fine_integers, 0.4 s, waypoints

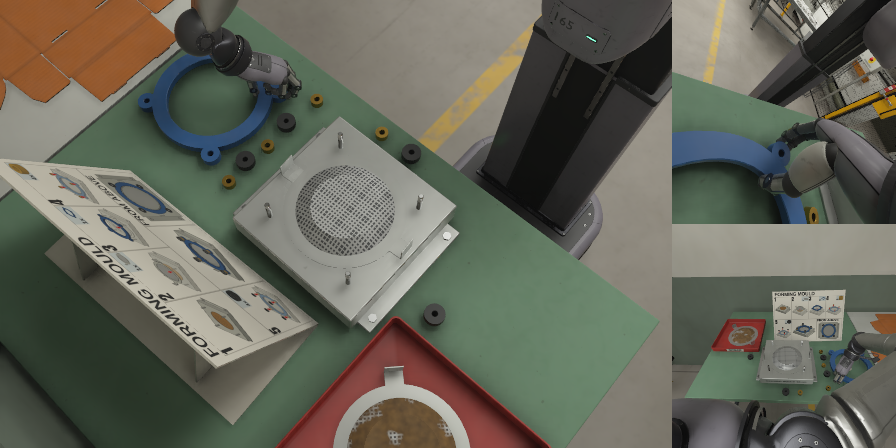R 372 -379 24, 3 -3 -100, -71 70 -4, 41, tips 13 11 105, 20 65 105, 5 65 105, -8 34 52. Base. Camera 768 176 991, -27 -29 -92, -68 74 -3
37185,-37935,2404,-12054,28849,-560,4120,1257,1146,10489,2036,6516,10502,495,6535,10484,-820,3383,5217,0,0,0

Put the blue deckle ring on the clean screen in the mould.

37279,-35932,11671,-12014,28778,-826,2639,1557,4946,9189,1813,4657,10049,486,4666,9912,-818,3386,4887,-6,18,0
